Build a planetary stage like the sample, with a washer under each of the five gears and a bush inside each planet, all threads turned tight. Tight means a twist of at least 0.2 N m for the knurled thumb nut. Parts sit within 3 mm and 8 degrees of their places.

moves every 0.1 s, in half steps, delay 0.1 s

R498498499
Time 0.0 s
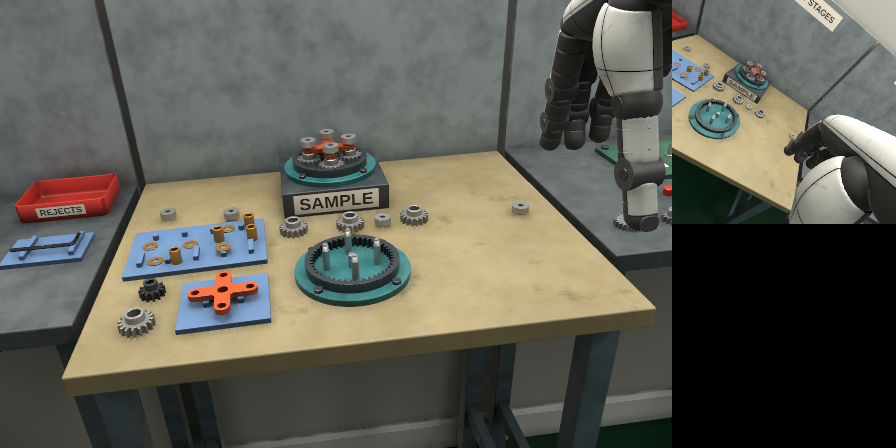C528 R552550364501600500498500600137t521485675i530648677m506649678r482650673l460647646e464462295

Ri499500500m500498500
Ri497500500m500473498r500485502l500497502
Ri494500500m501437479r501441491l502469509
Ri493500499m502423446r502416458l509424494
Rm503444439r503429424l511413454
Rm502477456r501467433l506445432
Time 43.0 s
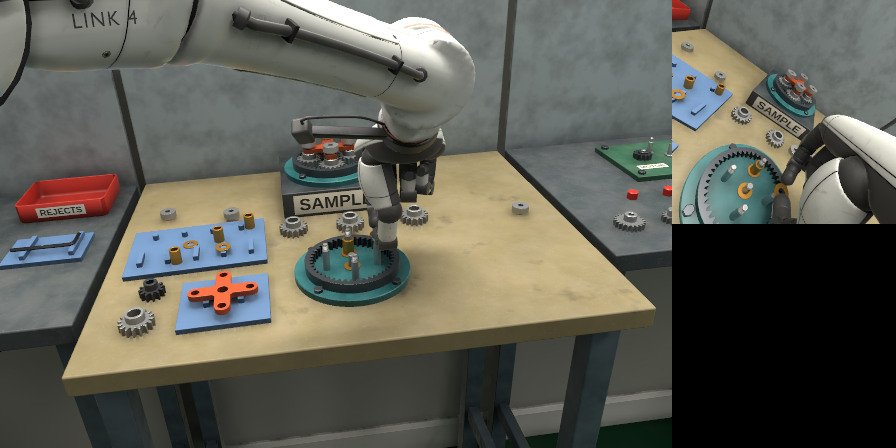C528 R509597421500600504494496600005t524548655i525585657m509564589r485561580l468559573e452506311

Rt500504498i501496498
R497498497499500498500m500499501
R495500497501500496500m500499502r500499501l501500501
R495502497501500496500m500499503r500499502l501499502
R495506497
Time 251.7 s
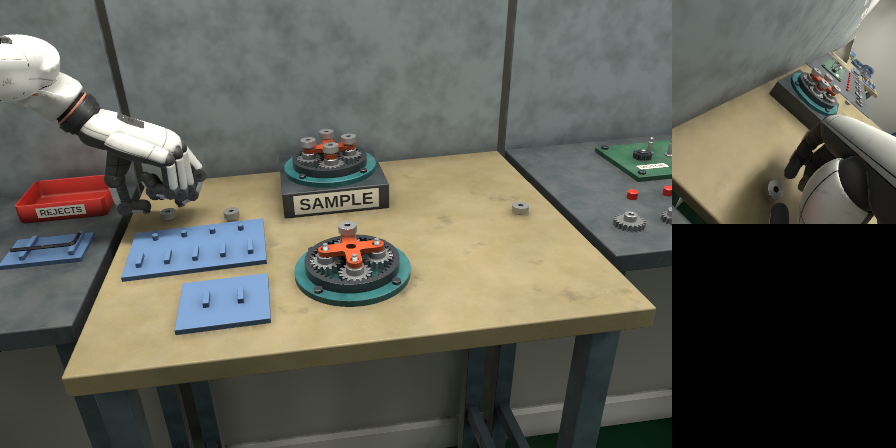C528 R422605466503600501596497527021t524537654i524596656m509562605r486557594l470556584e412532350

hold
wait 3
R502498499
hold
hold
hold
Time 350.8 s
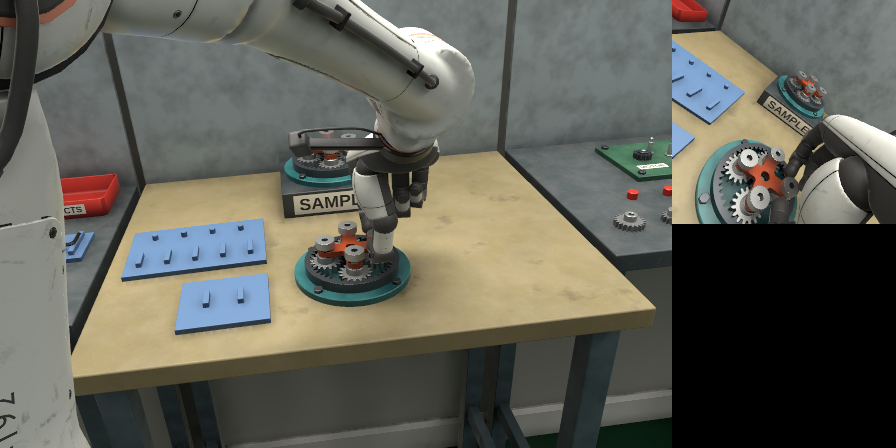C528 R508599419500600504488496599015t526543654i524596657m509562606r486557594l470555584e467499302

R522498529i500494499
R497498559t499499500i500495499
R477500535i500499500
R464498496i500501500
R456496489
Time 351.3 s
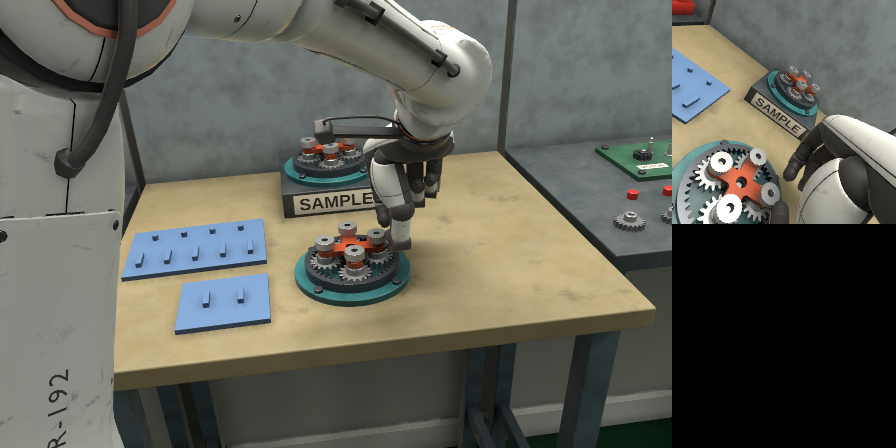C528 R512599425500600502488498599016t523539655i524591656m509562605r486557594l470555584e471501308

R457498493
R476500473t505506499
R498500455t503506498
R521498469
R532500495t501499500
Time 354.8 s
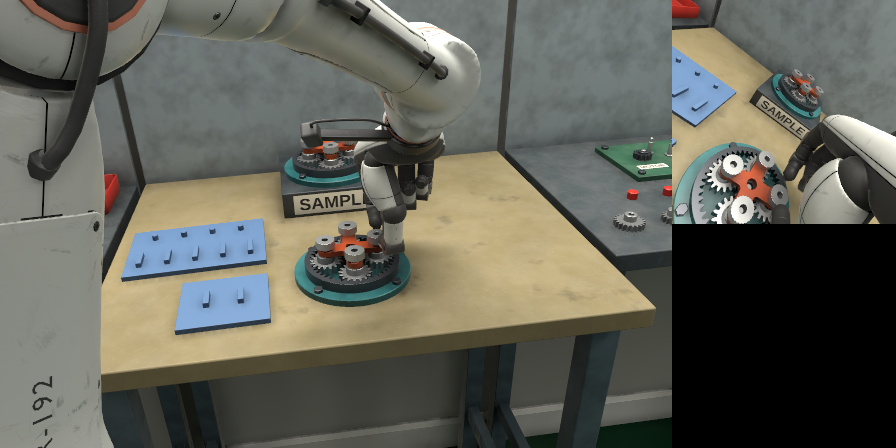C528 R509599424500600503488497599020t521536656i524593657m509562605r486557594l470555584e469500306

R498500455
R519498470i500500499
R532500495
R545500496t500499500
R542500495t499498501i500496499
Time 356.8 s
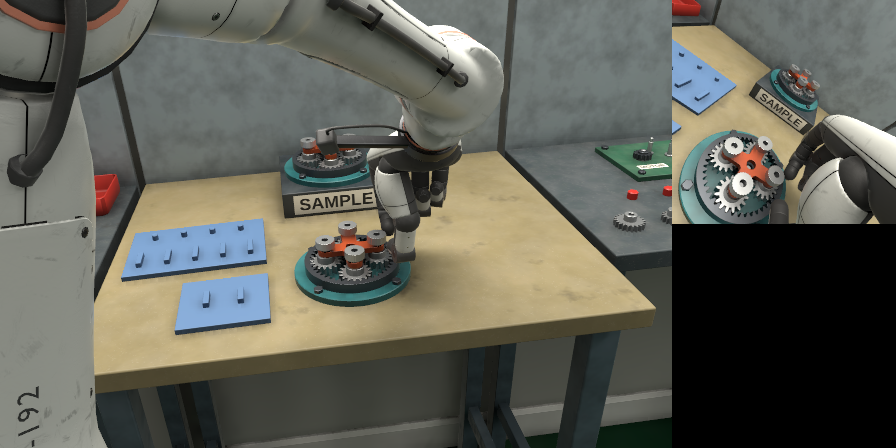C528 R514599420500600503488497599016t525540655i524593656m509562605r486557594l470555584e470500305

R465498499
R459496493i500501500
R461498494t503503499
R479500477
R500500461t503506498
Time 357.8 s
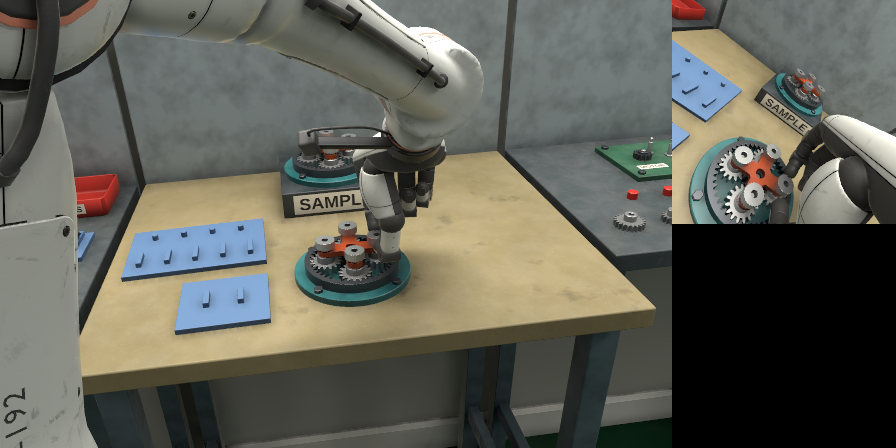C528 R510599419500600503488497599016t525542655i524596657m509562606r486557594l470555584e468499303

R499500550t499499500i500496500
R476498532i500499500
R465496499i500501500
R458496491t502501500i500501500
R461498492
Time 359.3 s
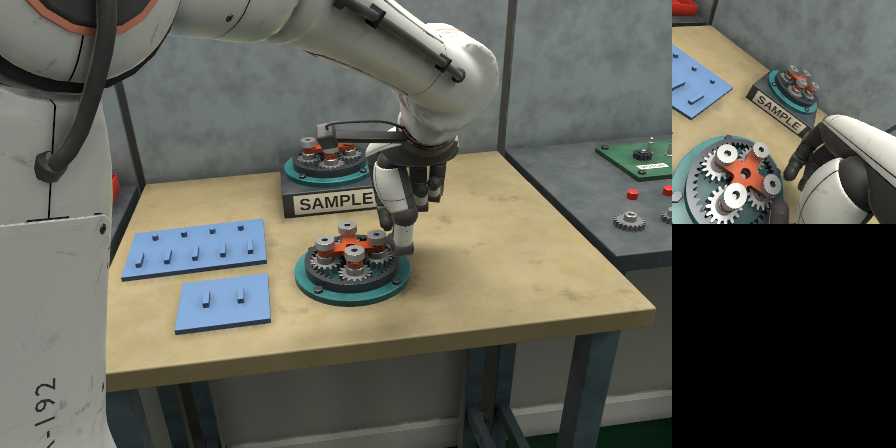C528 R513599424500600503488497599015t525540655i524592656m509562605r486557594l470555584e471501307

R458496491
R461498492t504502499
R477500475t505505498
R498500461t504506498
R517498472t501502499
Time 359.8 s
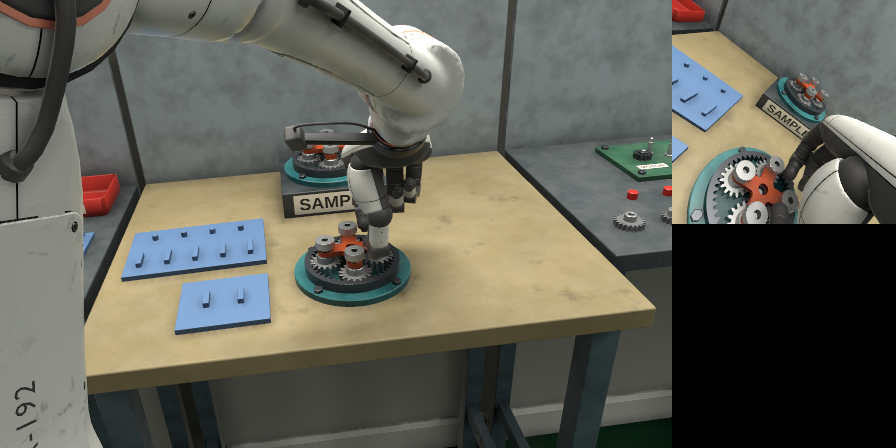C528 R506599420501600503488497599015t524541654i524593656m509562606r486557594l470555584e466499301

R529500494
R541500497t500499501
R541500497t499499501i500497499
R523498525t499499501i500495499
R497498551
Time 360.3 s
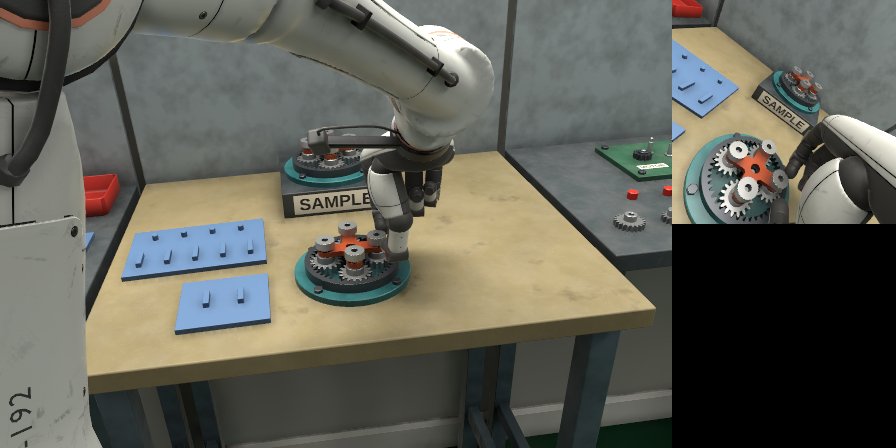C528 R513599419500600503488497599016t525541654i524595657m509562606r486557594l470555584e469500303

R477498531i500499500
R466498497
R460498490i500501500
R460498499t504502499
R474498503t505505498
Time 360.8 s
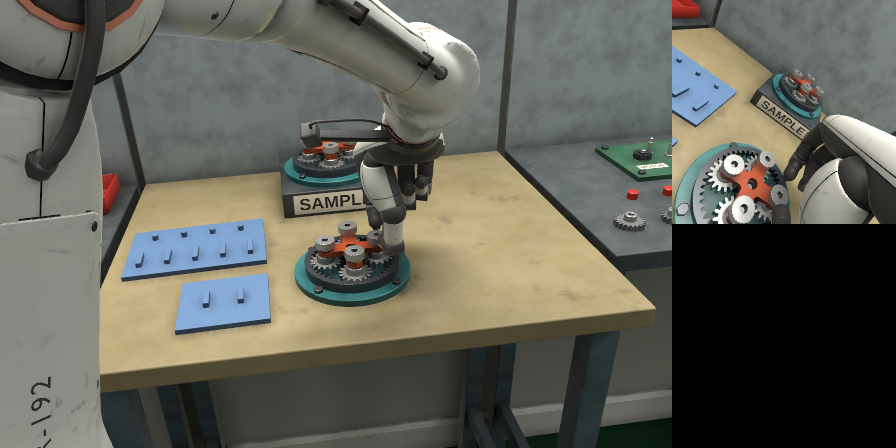C528 R509599423500600503488497599019t521537656i524593656m509562605r486557594l470555584e469500306

R488498503
Rt502506498
Rt501506499
R499498496
R501498475
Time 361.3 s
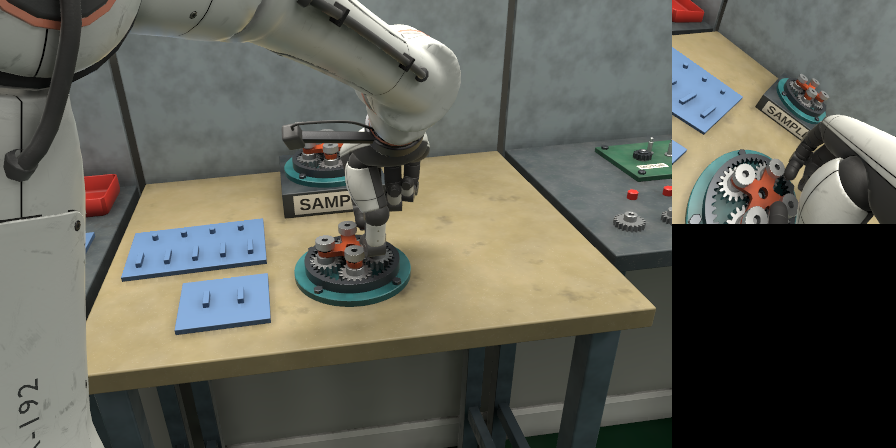C528 R505599424500600503488497599018t526539655i524593656m509562606r486557594l470555584e468500305

R507500459t500505498i500499500
R517500472
R528500495t500499500
R541500497t499497501
R538500494500498500500t499496501
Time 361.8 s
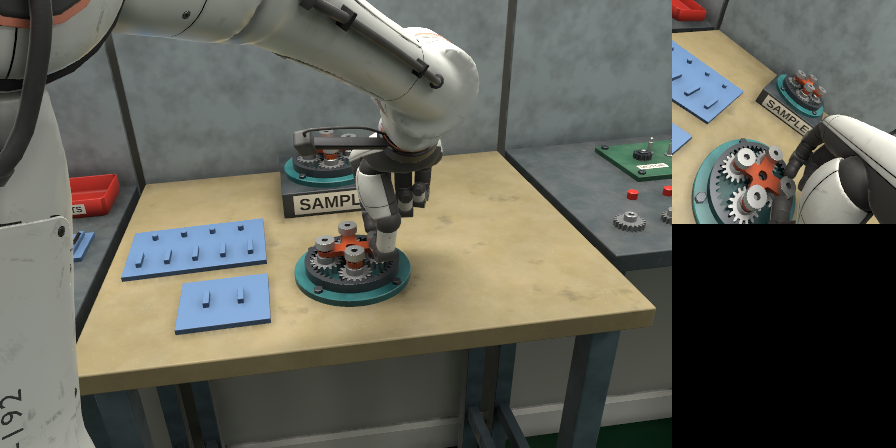C528 R510599419500600503488497599014t525544653i524596657m509562606r486557594l470555584e468499303

R506502507504484501500i500495498
R472504520506472500500t499498501i500495499
R472502518504466501500i500496499
R489500507502468501500i500498500
R500498500502482501500i500501500
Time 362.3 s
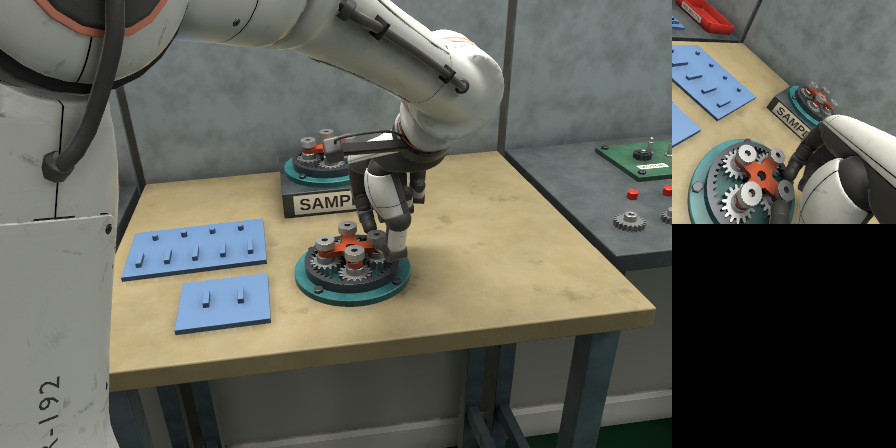C528 R508600422499600506465494593015t524540655i524591656m509562605r486557594l470555584e472502308

hold
R499496498500500500500
Ri500501500
hold
Rt500504500i500497500
Rt500505500i500495500
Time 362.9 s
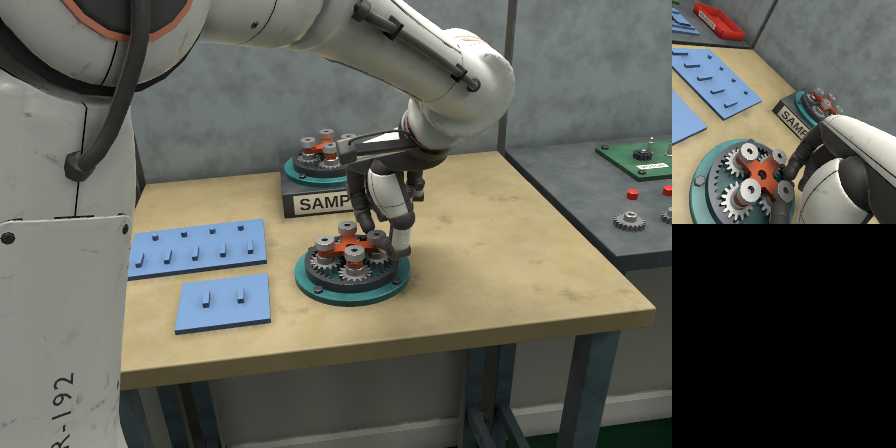C528 R509600422498600506463493593016t524540655i525593656m509562606r486557594l470555584e473502309

hold
Rt500498500i500495500
Ri500495500
R500500500i501495500
Rt501506498i501495497m500500499r500500499
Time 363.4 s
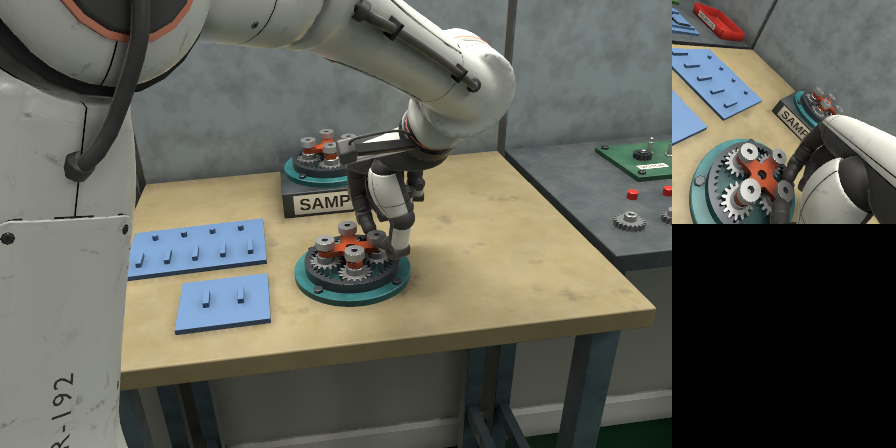C528 R509599422498600507463493593012t524542655i525587657m509562605r486557594l470555584e473502309

Rt502516493i503487492m500500496r500500496l501501497
Rt503525489i504479487m500499495l501501496
Rt503525488i504478487m500500495r500500496
R499496498500502500500t503525489i505477487m500500495r500500496l501501497
R499496498500510500500m500500496r500500496l501501497
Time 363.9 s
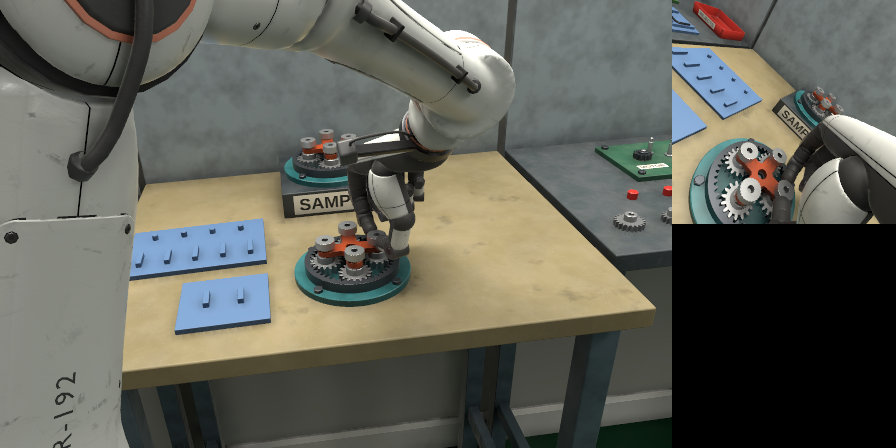C528 R509600422498600506463493593007t524545653i526585655m509561600r486557590l470556581e473502309

R498496499500518500500m500500496r500500496l501501497
R499496498500522500500m500500496r500501496l500501497
R499496498500524500500
R499496498499524498500m500500496r499501496l500501497
R499496498501524498500
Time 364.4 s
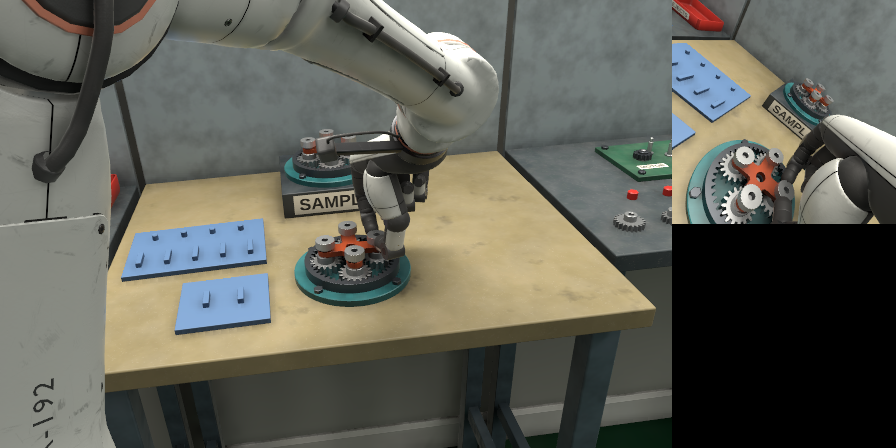C528 R509600422499600506478494597007t522545654i525585655m509562594r487558584l470558576e470500306

R499496498502522499500i505477488m500501497r499501497l500501497
R499496498500522500500
R499498498499524498500m500502498r500502498
R499498498499524498500
R499498498502524499500
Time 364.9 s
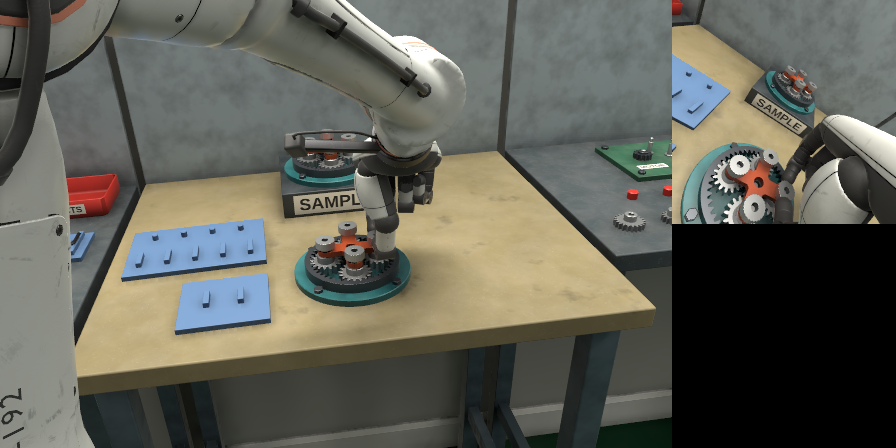C528 R509600421500600506500494600007t521546654i525584656m509563590r486559580l469559573e466499302

R499498498502522499500t508525488r499502499
hold
hold
Rt508524489i505478488
R500498500500502500500t504512495i502489495
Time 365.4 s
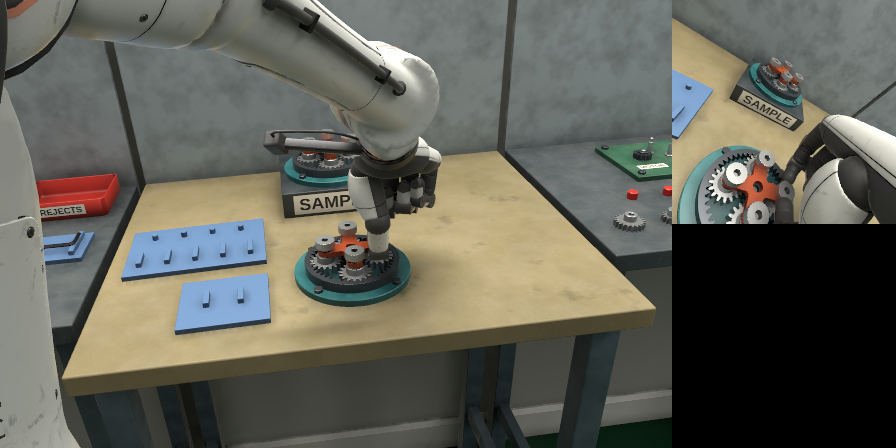C528 R509600421502600507513493599007t521546654i525584656m509564589r485561579l469559572e464498299

Rt499500500i500499500r500499500
Rt500499500i500501500r500499500
R499498498t501499500i500502500r500500499
Rt501499499i500502499r500501500
Rt501498499i500503499
Rt502495501i499507500m500498507r500498506l500499502
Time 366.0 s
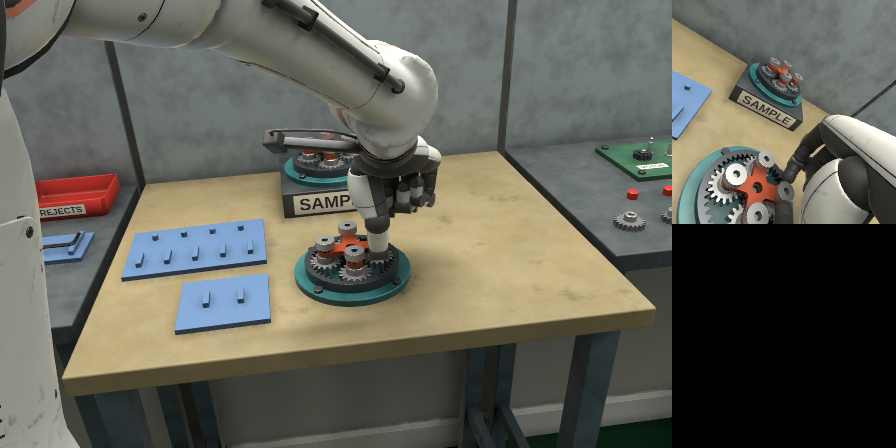C528 R509600422502600507514493599012t520542654i525587656m509564589r486560579l469559572e464498299

Rt503496501m500497510r500498505l501497508
Rt503499501i499503501m500499512r500498510l501498505
Rm500500509l501498508
R501500498498492501500t501502500r500500505l501499506
R501500498498478501500t501501500m500500503r500500503
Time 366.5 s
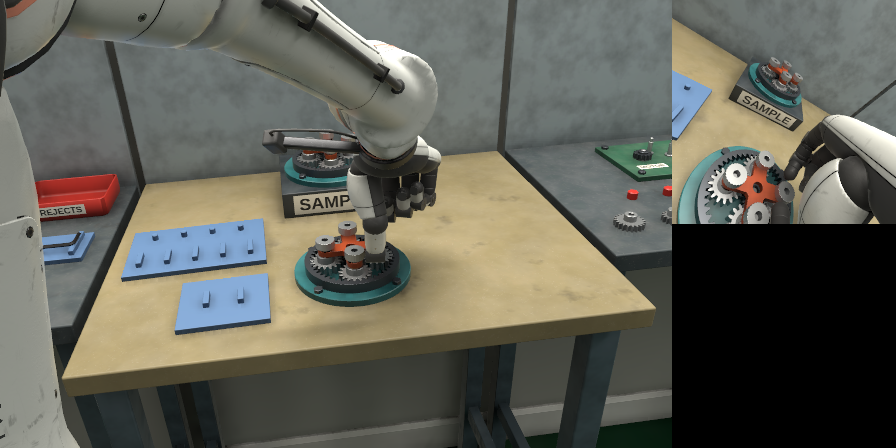C528 R509600422502600507514493599017t523539655i524593657m509562602r486558589l469557579e464498299

R500500500500468500500r500500503
R500498500502466499500l500500501
R500498500501466502500r500499502
R502496499501466502500m500500501
R502498499501466502500
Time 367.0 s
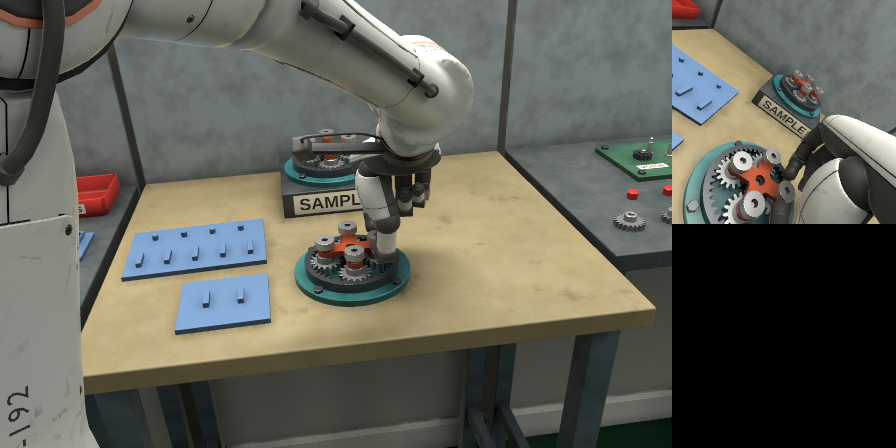C528 R508600422500600506487494599016t524540655i524593657m509562605r486558593l470556584e468500304

R502500499501468502500
R500500500501476502500
hold
R499498498500498500500
hold
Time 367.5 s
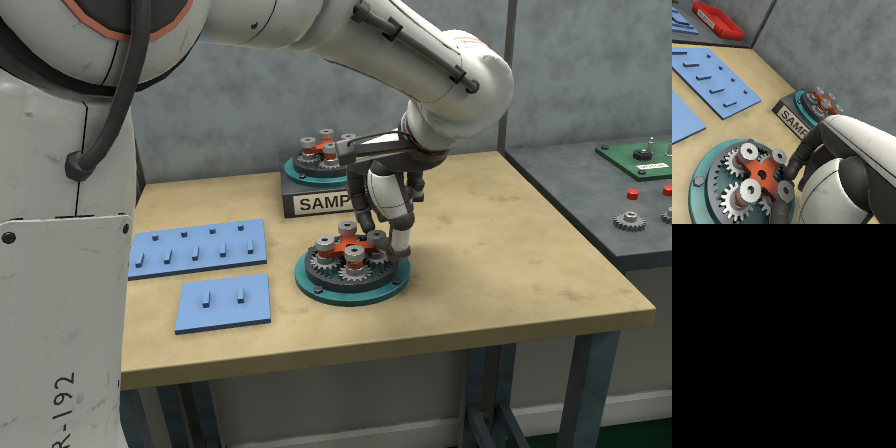C528 R509600422498600507463493593016t524540655i524593657m509561605r486557594l470556584e473502309

Ri500499500
Rt500505500i501495500
hold
Ri500495500
Rt500498500i500495500
Ri500495500
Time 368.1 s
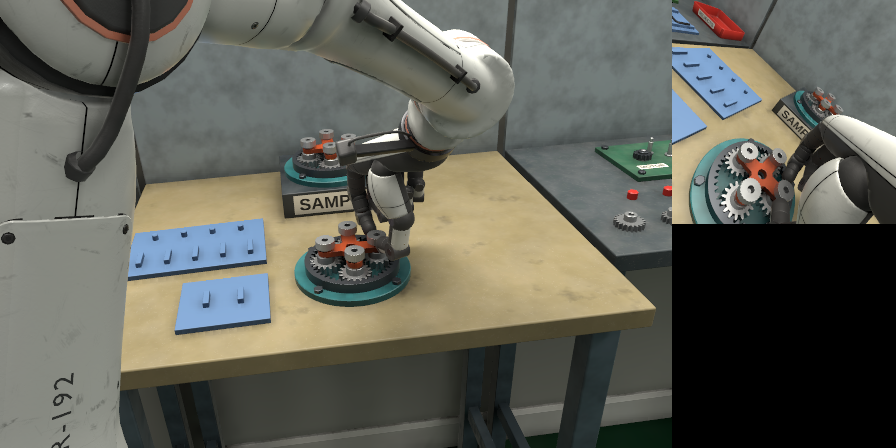C528 R509600422498600507463493593011t524543655i525588657m509561605r486557594l470556584e473502309

Rt501504497i501495497m500500499r500500499
Rt502516493i503487492m500500496r500500496l501500497
Rt502519492i503484490m500499495l501501496
R499496498500506500500t501513495i502488494m500500495r500500496
R499496498500516500500t502511497i502489496m500500495r500500496l501501496
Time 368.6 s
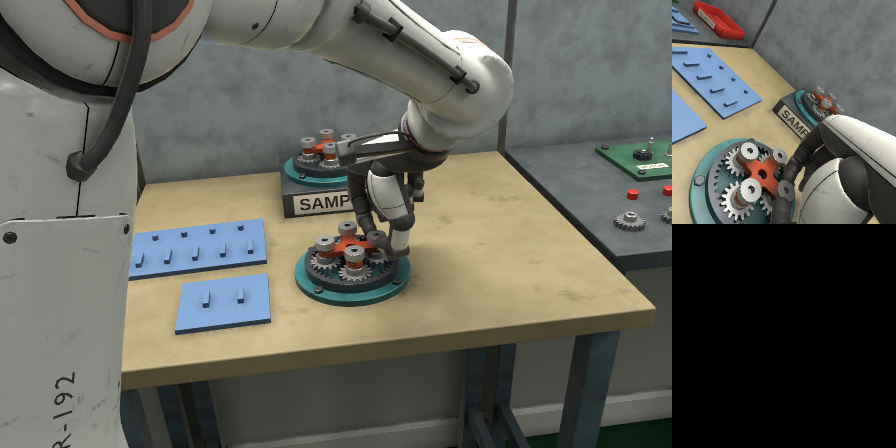C528 R509600422498600506464494593008t524544653i525585655m509561601r486557590l470556581e473502309

R499496498500522500500t502514495i502487494m500500495r500500496
R499496498500522500500t502511496i502489495m500500496r500501496l501501497
R499498498500522500500i502489495m500500496r500501496l500501497
R499498498500524500500m500500496r500501496l500501497
R499498498499524498500t503512496m500500496r500501496l500501497
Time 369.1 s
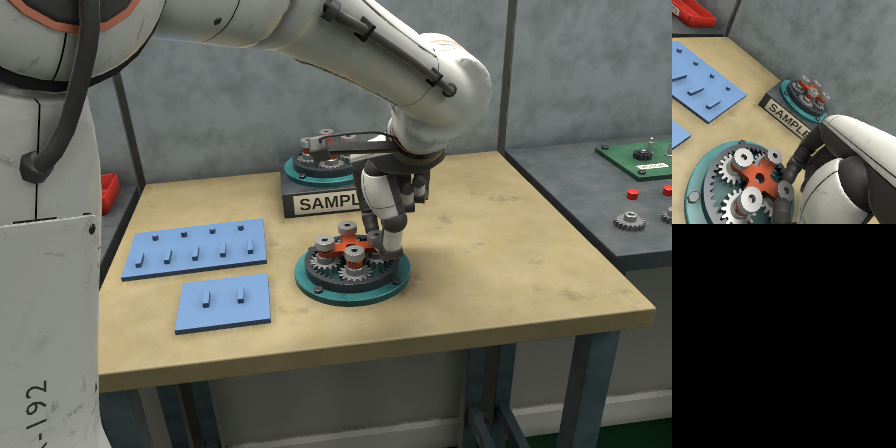C528 R509600422499600506483494598008t523544654i525585656m509561594r486558584l470558576e470500305

R499498498499522498500
R498498499502522499500t504513495i502488494m500502498r499501497l500501498
R497498497502522499500t504515494i502487494r499502498l500501498
R499498498499524498500t504516493i502486493m500502498
R499498498499524498500t505518492i503483491r500502499
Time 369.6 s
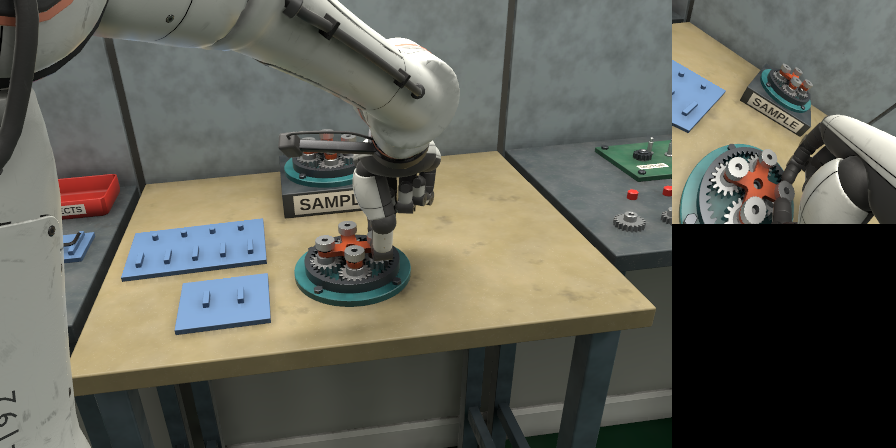C528 R509600422500600507505493600008t522544654i525584656m509563590r486559580l469560573e466499301

R499496498499516498500t506521491i504481490
R499496498500508500500t507523490i504479489
Rt507525488i504478487
Ri502478487
Rt507524489
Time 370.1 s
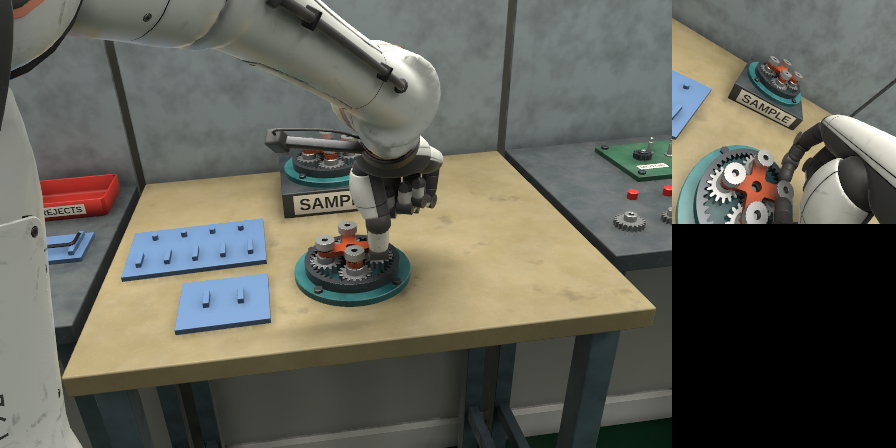C528 R509600421501600506515494599007t522545654i530584656m509564589r486560580l469560572e464498300

Rt504512496i501489495
Rt501500500i504499500
Rt501499500i504500500
Rt501499500i502501500
Rt501499499i501501499
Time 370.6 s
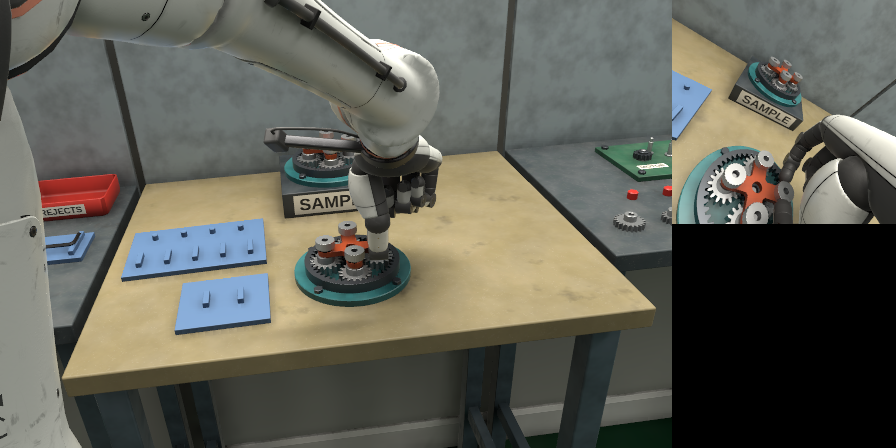C528 R509600422501600506515494599011t521543655i530586657m509564589r486560580l469560572e464498299

Rt501497499i501503499
Rt501495500i498508499m500499507r500497504l500499502
Rt502496500i497507500m500497510r500497509l501497507
Rt502499501i497504501m500497511r500497509l501498505
Rt502502500i497501500m499500509r500499504l501498508
R501500498498490499500i497500500m499501506r500500503l500499506
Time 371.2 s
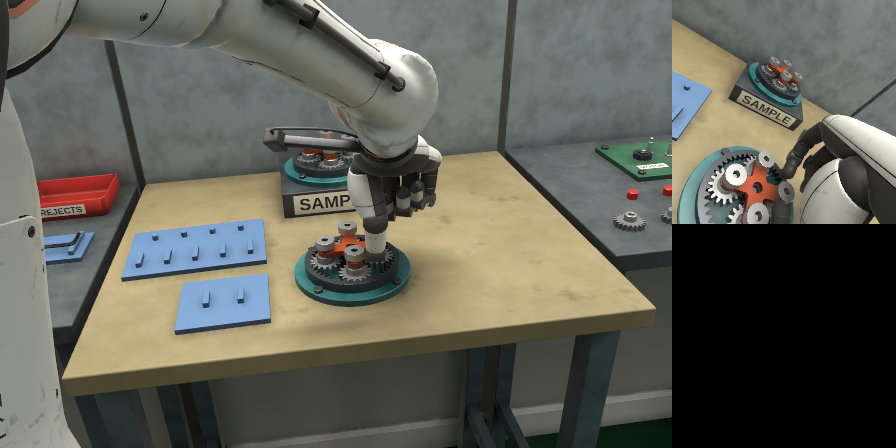C528 R509600422501600506515494599017t523538655i527593656m509560600r486557588l470557578e464498299

R501498498498476499500m500501504r500500503
R502496499496468501500
R502492499496466501500r500500503l501500501
R511494501499476502500m500500501r500500503
R525496501499490502500
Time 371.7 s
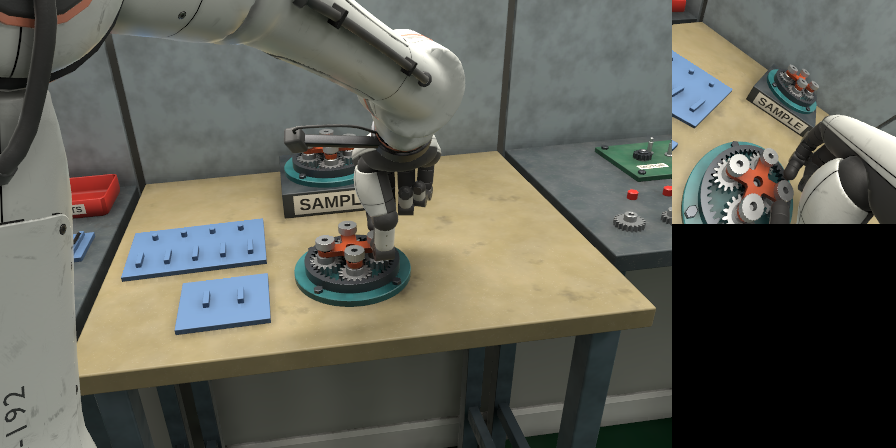C528 R509599421501600503493497600016t524540654i525593656m509562605r486557592l469556584e467499303

R526500512
R514498527500500500500
R495498520
R474498497
R461498486
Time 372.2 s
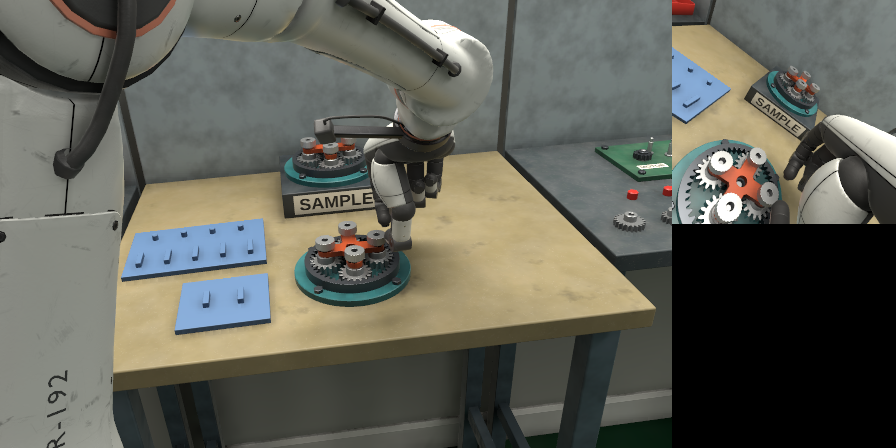C528 R512599425500600502488498599017t522539654i525593656m509561605r486557594l470556584e470501307

R457498493t505501500
R467500484t506504500
R486502463t507506499
R509500464t503504499
R523498487t501500500
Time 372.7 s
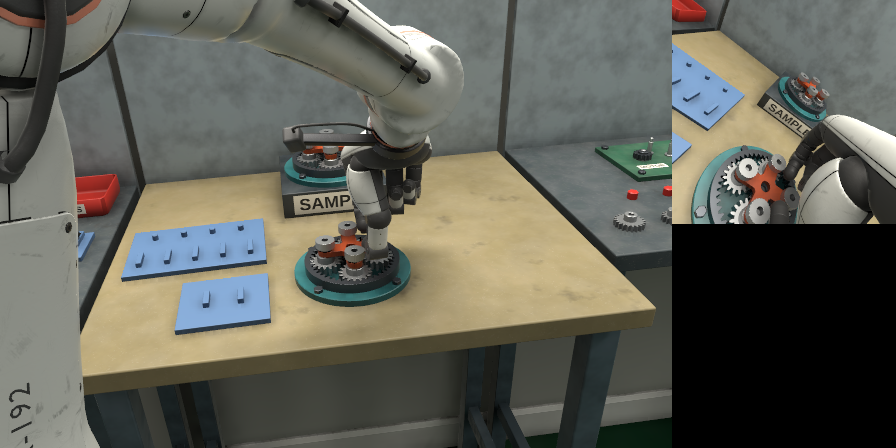C528 R506599420501600503488497599015t525541654i525593656m509561605r486557594l470556584e467499302

R533500499
R543500492t499499501i500497500
R533500508t498499500
R510500543i500495499
R486498545i500499500
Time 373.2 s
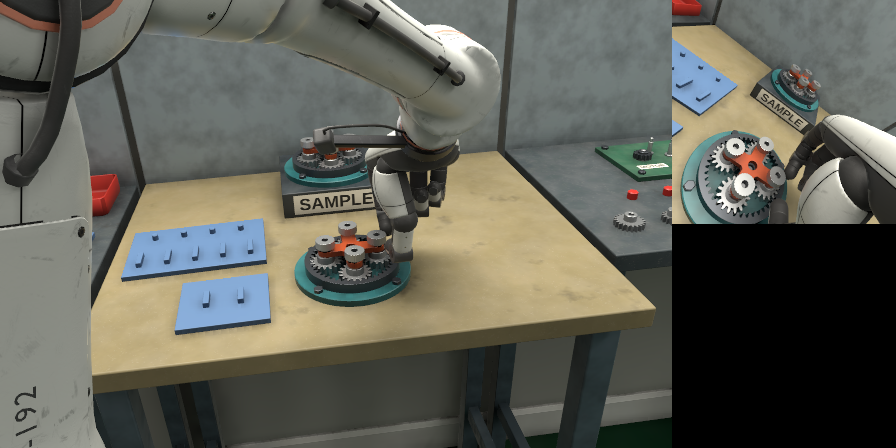C528 R514599421500600503488497599015t525541655i524593657m509561605r486557594l470556584e471501307

R470498510
R462496490i500501500
R457496493
R467498484t506503500
R486500464t506506499
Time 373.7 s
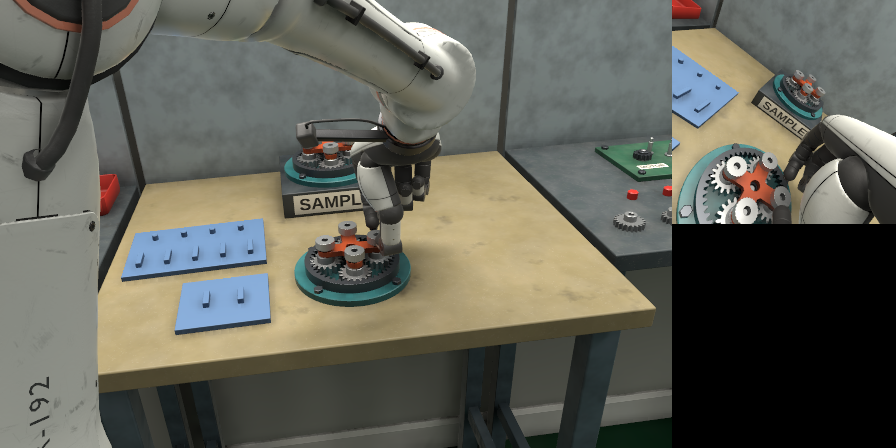C528 R508599423500600503488497599020t520536655i524593657m509562605r486557594l470556584e469500305

R509500464
R523500485t501500500
R535500499
R544500494t499499500i500497499
R524502498502492501500
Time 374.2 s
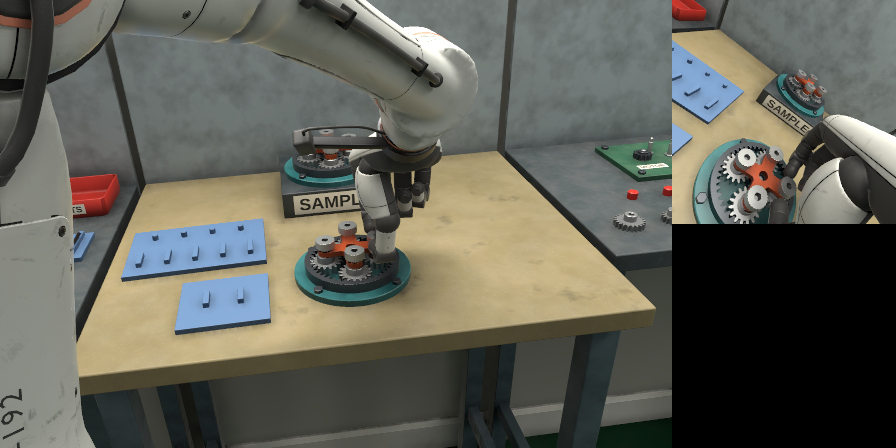C528 R509599419500600503488497599016t526541654i524596657m509562605r486557594l470556584e468499303

R483504515506478500500t499499500i500496499
R470502521506472500500i500496499
R482500511502474501500
R497500503501484502500i500499500
R500498500i500501500
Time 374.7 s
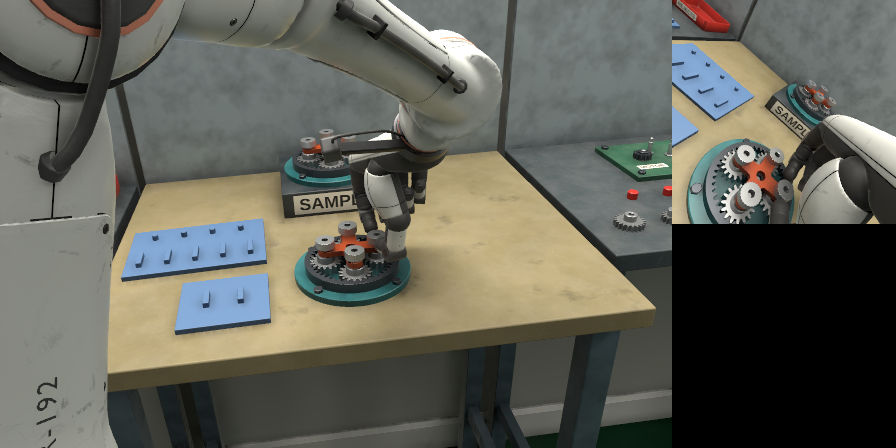C528 R509600422499600506471494595015t525540654i524592656m509561605r486557594l470556584e471501307

hold
R499498498502500499500i500501500
R499498498
R499498498500500500500t500501500
Rt500505500i501495500
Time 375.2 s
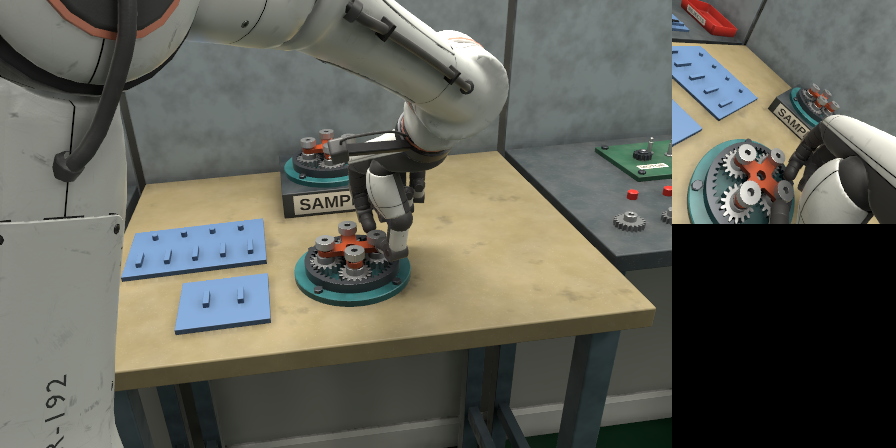C528 R509600422499600506468493595016t525540654i524593656m509561605r486557594l470556584e472501308

hold
Rt499501500i500495500
Rt500498500i500495500
Ri500495500
Rt501505498i501495498m500500499r500500499
Rt502516494i503487493m500500496r500500496l500500497
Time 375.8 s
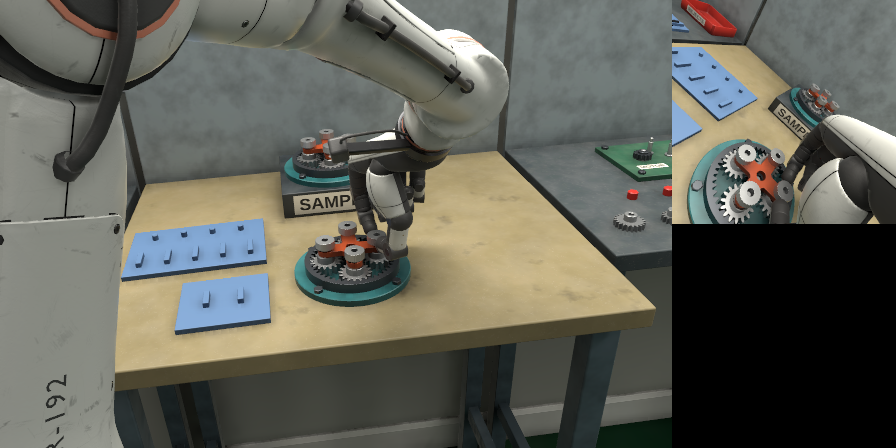C528 R509600422498600506468494595012t524541655i525586657m509561605r486557594l470556584e472501308

Rt502525489i504479487m500499495l501500496
R499498498500506500500t502525489i504478487m500500495r500500496
R499498498500514500500t503526489i505476487m500500495r500500496l501501496
R499496498500518500500m500500495r500500496
R499496498500520500500m500500496r499501496l500501497
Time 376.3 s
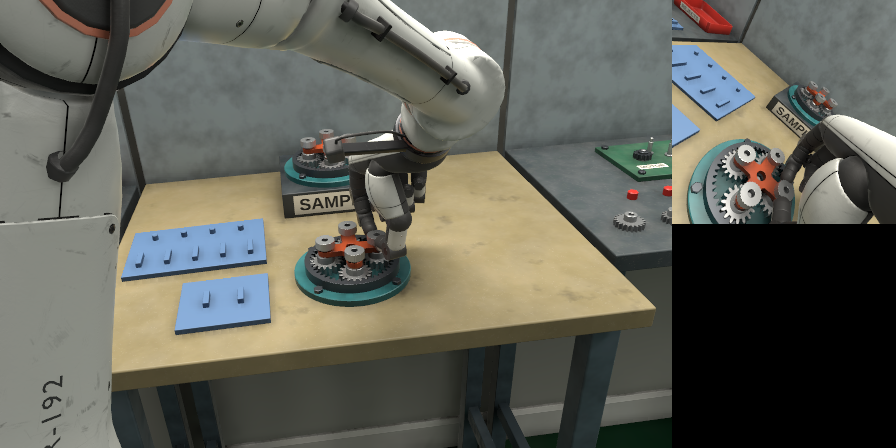C528 R509600422498600506475494597007t523545654i527585656m509561598r487557588l470557579e470501306

R499498498501522498500m500500496r499501496l500501497
R499498498501522498500t505525488m500500496r500501496l500501497
R499498498500520500500
R499498498500520500500m500501497r500501497l500501497
R499498498500520500500
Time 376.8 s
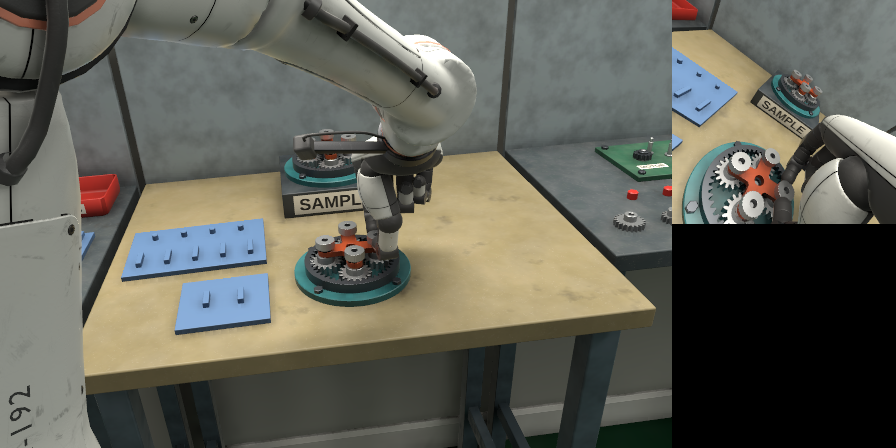C528 R509600422500600506494494600007t522545654i525584656m509561592r486558582l470558575e467499302

R499498498499520498500i505477487m500502498r499502498l500501498
R499498498499520498500
R499498498502522499500
R501498498502516499500t509525488m500501499r500502499
hold
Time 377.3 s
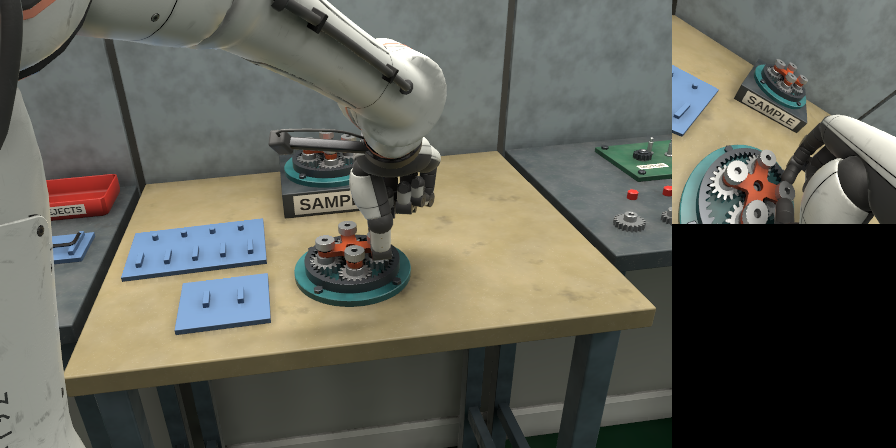C528 R508600422501600506511494599007t519545654i525584656m509563590r486559580l469559572e465499300

hold
Rt510524488i505479488
Rt505512495i502489495
Rt499500500i500499500
R499498498t500499500i500501500
